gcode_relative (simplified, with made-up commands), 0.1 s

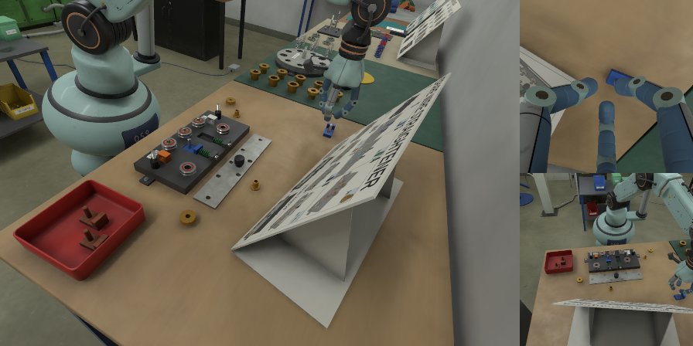R 574 161 81, -1 0 -100, 6 100 0, 21, tips 0 -19 147, 16 10 147, -16 10 147. Base. Camera 650 -495 423, -26 68 -68, 88 45 12

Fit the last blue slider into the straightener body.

G91 G1 X3.3 Y3.4 Z-4.3 A0.0 B0.0 C2.9 S20.9
